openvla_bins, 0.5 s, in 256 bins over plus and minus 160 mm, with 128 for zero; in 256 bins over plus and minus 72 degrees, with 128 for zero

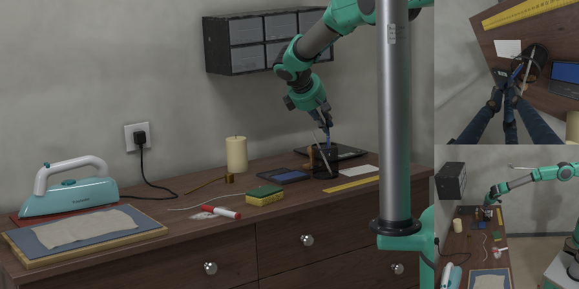R 331 -58 2207, 43 57 70, -23 82 -52, 12. Camera 631, -7 -97 -23

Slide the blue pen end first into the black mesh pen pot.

130 158 127 128 128 128 19
